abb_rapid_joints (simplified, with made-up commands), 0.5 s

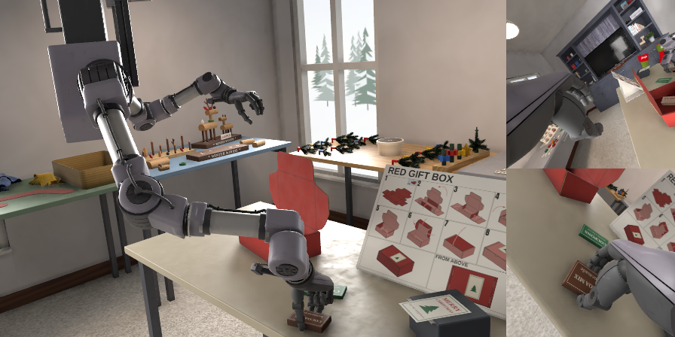R joints 7 44 67 80 -66 -73, 427 -529 775, 0 0 -100, 69 72 0, 50, tips 15 11 124, 23 76 125, 5 76 125, -11 40 61, -27 38 56. L joints 15 58 110 110 -55 -43, 526 315 1127, 33 -49 -81, -45 67 -59, 45, tips 15 -17 124, 23 -77 125, 5 -77 125, -11 -40 66, -27 -37 59. Torso joints 493. Base. Camera 132 -1487 1366, 20 95 -23, 97 -22 -9
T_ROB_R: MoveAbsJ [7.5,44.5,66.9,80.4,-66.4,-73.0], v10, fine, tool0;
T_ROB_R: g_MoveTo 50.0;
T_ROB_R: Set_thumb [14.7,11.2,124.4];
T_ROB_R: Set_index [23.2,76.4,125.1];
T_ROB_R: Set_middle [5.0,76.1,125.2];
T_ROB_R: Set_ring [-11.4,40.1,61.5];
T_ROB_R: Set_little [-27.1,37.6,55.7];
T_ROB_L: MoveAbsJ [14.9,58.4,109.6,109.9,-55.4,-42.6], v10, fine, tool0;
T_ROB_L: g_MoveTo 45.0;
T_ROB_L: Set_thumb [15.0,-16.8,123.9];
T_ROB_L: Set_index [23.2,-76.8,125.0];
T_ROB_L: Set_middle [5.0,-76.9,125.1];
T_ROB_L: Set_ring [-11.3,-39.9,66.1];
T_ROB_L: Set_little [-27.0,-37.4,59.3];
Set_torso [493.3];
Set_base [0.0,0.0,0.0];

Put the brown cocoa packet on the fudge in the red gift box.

T_ROB_R: MoveAbsJ [2.5,51.3,78.1,84.4,-65.7,-63.9], v150, fine, tool0;
T_ROB_R: g_MoveTo 35.0;
T_ROB_R: Set_thumb [15.7,22.6,123.7];
T_ROB_R: Set_index [22.2,70.1,124.2];
T_ROB_R: Set_middle [5.0,68.8,123.3];
T_ROB_R: Set_ring [-11.4,41.0,57.5];
T_ROB_R: Set_little [-27.1,38.5,52.9];
T_ROB_L: g_MoveTo 45.1;
T_ROB_L: Set_thumb [14.9,-16.9,123.9];
T_ROB_L: Set_index [23.3,-76.9,125.0];
T_ROB_L: Set_middle [5.0,-77.1,125.0];
T_ROB_L: Set_ring [-11.3,-40.2,66.5];
T_ROB_L: Set_little [-27.3,-37.3,59.4];
Set_base [0.1,0.1,0.0];
